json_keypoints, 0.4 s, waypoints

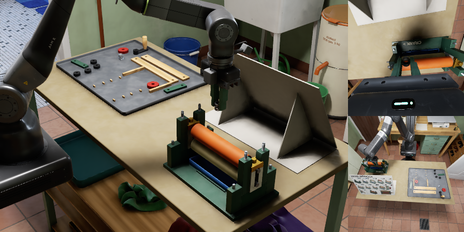R 526 -359 197, 0 0 -100, 1 -100 0, 21. Base. Camera -288 -1275 890, 50 70 -51, 81 -59 -1
{"arm": {"points": [525.4, -359.8, 316.8, 525.5, -339.1, 196.9, 525.9, -379.9, 196.8]}, "base": [0.0, 0.0, 0.000]}

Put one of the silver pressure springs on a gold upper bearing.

{"arm": {"points": [488.7, -504.7, 339.9, 488.2, -494.6, 219.8, 488.5, -515.5, 219.9]}, "base": [0.0, 0.1, 0.000]}
